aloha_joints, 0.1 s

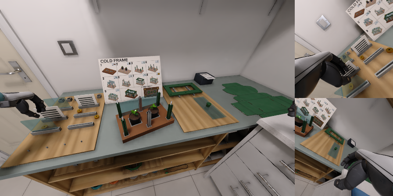R joints 136 95 -90 121 90 -85 23, 425 -427 1051, 0 0 -100, 100 6 0, 46, tips 15 16 124, 24 77 125, 6 77 125. L joints 145 104 -115 120 64 -74 37, 453 511 962, 9 3 -100, -94 -33 -10, 15, tips 15 -32 125, 23 -62 125, 6 -61 126. Torso joints 204. Base. Head 6 37. Camera 199 9 1271, 79 8 -61, 10 -99 0
[2.524, 1.819, -2.014, 2.098, 1.116, -1.286, 0.651, 0.16, 0.015, -0.032, 0.125, 0.023, -0.062, 0.125, 0.006, -0.061, 0.126, 2.367, 1.661, -1.566, 2.107, 1.576, -1.491, 0.393, 0.48, 0.015, 0.016, 0.124, 0.024, 0.077, 0.125, 0.006, 0.077, 0.125, 0.204, 0.000, 0.000, 0.000, 0.101, 0.650]

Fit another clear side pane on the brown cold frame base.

[2.543, 1.889, -2.026, 2.039, 1.144, -1.243, 0.499, 0.15, 0.015, -0.032, 0.125, 0.024, -0.062, 0.125, 0.006, -0.061, 0.126, 2.365, 1.662, -1.569, 2.108, 1.574, -1.487, 0.393, 0.48, 0.015, 0.016, 0.124, 0.024, 0.077, 0.125, 0.006, 0.078, 0.125, 0.205, 0.000, 0.000, 0.000, 0.103, 0.650]
